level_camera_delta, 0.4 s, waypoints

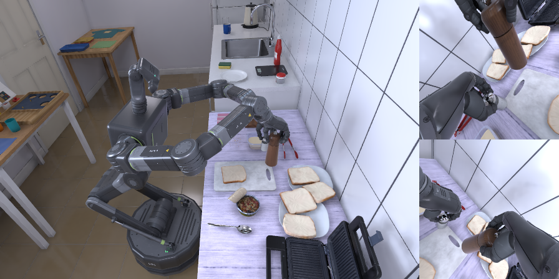R 226 671 821, 0 100 0, 97 0 24, 38, tips 16 21 124, 21 73 126, 4 74 126, -12 66 122, -27 69 110. L 220 780 956, 0 100 0, -89 0 46, 25, tips 15 -27 124, 21 -66 126, 4 -67 125, -12 -60 122, -28 -63 109. Base. Camera 953, -4 62 78, 100 7 0

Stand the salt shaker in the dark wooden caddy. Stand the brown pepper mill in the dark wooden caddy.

R499499501500500500485t503532489i499480495m500488496r500500500l500500500 L499499501500500500485t504469489i500520493m501511496r500500500l500499500 B478618516
